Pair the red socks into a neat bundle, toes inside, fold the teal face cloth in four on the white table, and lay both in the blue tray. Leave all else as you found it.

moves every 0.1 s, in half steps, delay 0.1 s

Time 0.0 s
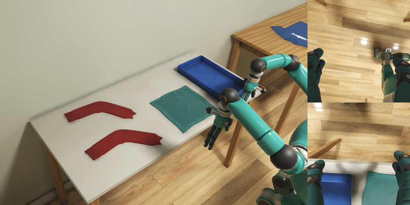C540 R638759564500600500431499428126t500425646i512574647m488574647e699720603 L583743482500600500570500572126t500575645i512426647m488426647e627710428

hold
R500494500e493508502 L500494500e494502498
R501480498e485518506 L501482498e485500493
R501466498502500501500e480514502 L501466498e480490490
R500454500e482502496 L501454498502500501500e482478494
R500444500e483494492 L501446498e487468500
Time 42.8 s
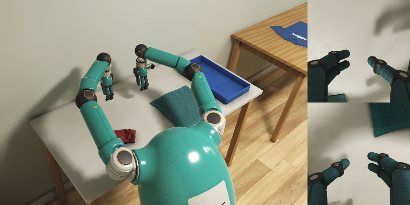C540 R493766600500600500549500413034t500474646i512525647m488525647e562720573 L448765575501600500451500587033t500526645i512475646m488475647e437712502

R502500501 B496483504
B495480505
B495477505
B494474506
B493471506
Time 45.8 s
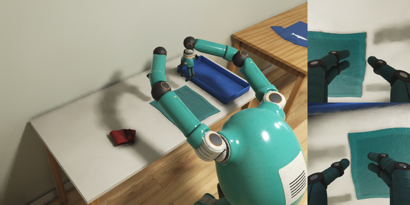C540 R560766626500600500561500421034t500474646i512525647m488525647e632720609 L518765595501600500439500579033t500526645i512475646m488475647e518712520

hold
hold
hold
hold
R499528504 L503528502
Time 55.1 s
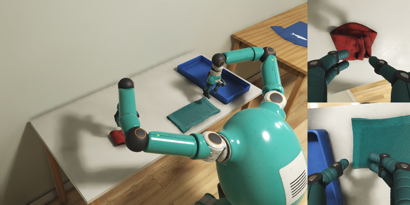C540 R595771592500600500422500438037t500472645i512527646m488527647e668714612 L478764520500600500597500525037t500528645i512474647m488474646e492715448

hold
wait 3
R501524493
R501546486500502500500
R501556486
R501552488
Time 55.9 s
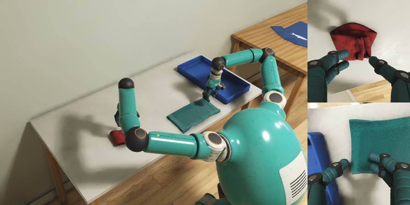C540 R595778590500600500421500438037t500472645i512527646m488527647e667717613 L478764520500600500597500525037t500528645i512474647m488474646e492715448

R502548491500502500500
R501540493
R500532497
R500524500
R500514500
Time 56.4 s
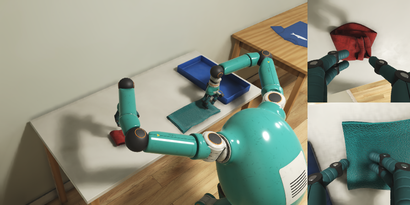C540 R595788588499600500421500439036t500472645i512526646m488526646e666721614 L478764520500600500597500525037t500528645i512474647m488474646e492715448

hold
Ri500501501
Rm500502501
Rt500503500i500498501m500498501
R500508500t500504500i500497501m500497501
Ri500497501m500497501
R498508499t500504501i500496501m500496501
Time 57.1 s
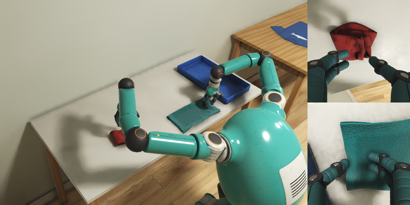C540 R595788588499600500421499439032t500475645i512524646m488524646e666721614 L478764520500600500597500525037t500528645i512474647m488474646e492715448

R497508498t500504500i500496500m500496500
R497508498t500505500i500496500m500496500
R497508498t500505500i500496501m500496501
R497508498t500505500
R497508498t500505500i500497501m500497501e488494499
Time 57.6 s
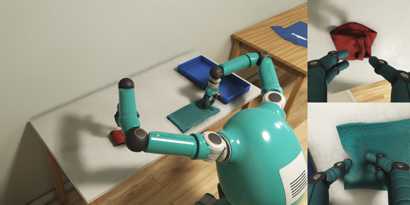C540 R594788587499600500421499439020t500480645i512518646m488518646e664722614 L478764520500600500597500525037t500528645i512474647m488474646e492715448

R497508498t500505500i500496500m500496500
R497508498t500505500i500496501m500496501
R497508498t500505500m500496501
R497508498t500502500i500497501
R497508498t500502499i500496501m500496501
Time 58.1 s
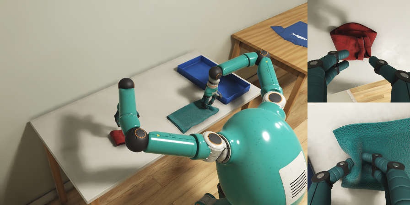C540 R592788586499600500421500439012t500483647i512512646m488512646e662720614 L478764520500600500597500525037t500528645i512474647m488474646e492715448

R495508496i500496500m500496500
Ri500496500m500496500
Ri500496500m500496500
Ri500496501
Rt500505498i500499500m500501500
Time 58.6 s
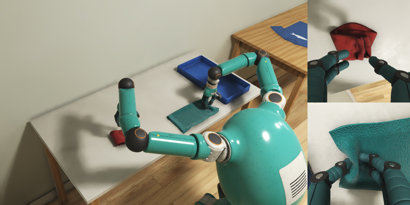C540 R591788585500600500421500439011t500479647i512507647m488508646e661721614 L478764520500600500597500525037t500528645i512474647m488474646e492715448

Rt500516494i500493497m500494497
Rt500527488i500486492m500486493
R502504501t500533482i500479489m500480490
R498486499t500531483i500480490
R495462496
R483442489502500497500t500529484
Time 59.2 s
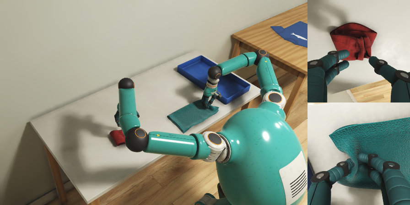C540 R591784585500600500421500439003t500484645i512506645m488504644e660719614 L478764520500600499597500525037t500528645i512474647m488474646e492715448

R472432481504500495500
R456432468506500492500
R445436457507500491500
R434448448509500489500e396460467
R426462445510500487500e388462455
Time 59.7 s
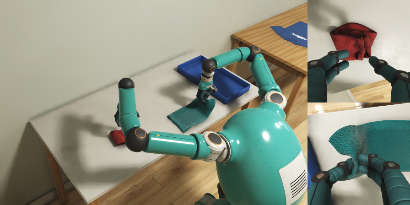C540 R579767576507600506421509439003t500484645i512506645m488504644e641710609 L478764520500600499597500525037t500528645i512474647m488474646e492715448

R423480442510500487500
R423498442510500487500
R425516441510500487500
R428532443510500487500
R442546454507500491500e419520441
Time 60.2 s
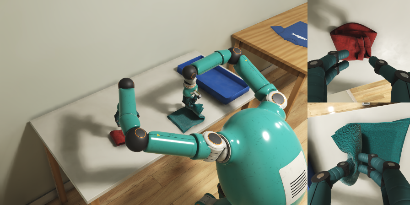C540 R559768561520597515423525441002t500485645i512505645m488505644e610709593 L478764520500600499597500525037t500528645i512474647m488474646e492715448

R458554467507500495500e443522455
R475552480504500498500
R486546489501500498500
R494526498
R498510499
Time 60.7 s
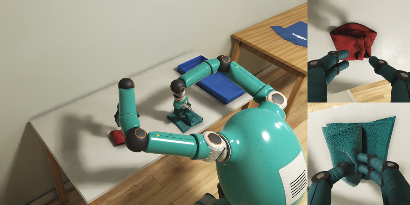C540 R552780556524595518424530442002t500485645i512505645m488505644e601715586 L478764520500600500597500525037t500528645i512474647m488474646e492715448

hold
hold
hold
R494508495
R487514490
R484516488
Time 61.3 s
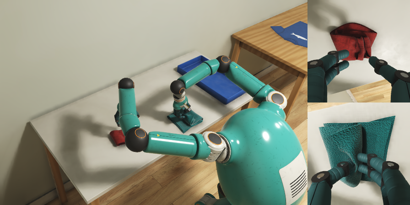C540 R551781555523596518424529442002t500485645i512505645m488505644e600716585 L478764520500600500597500525037t500528645i512474647m488474646e492715448

R487512490
R494508495
hold
hold
hold
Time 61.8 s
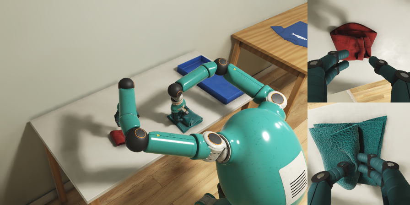C540 R549783553523596518424530442002t500485645i512505645m488505644e598717584 L478764520500600500597500525037t500528645i512474647m488474646e492715448

R494500495t500524487i500486492m500487493 L500502500t500508500i500491500m500491500
R486500489t500508495i500502498m500502499 Lt500516500i500484500m500484500
R480498484t500490500i500520501m500520502 L498504499
R478494483t500482501i500524502m500525503 L498504499t500509500
R475488480t500480501i500525501m500525501 L500504500
R476478481t500488501i500514501m500514501 L500502500
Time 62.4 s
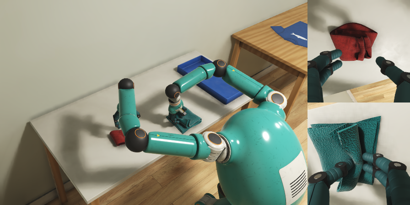C540 R545783550523596518424530442031t500474645i512523646m488523647e594718578 L478764520500600500597500525067t500543646i512459647m488459646e492715448

R487458490495500506500t500496500i500505500m500505500e505472494 L500502500
R503442502491500511500 L500502500
R532444528488500516500t500501500m500499500 L500502500
R558460546485500519500i500499500m500499500
R571480556485500519500
